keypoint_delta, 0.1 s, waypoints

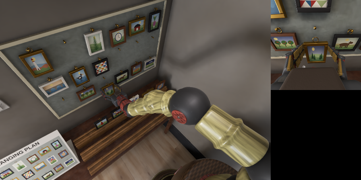R -178 739 607, -58 26 77, 80 -1 60, 89. Base. Camera 1037, 1 78 63, 100 -1 0

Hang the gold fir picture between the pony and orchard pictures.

R496484506509503504491505492 B500499500
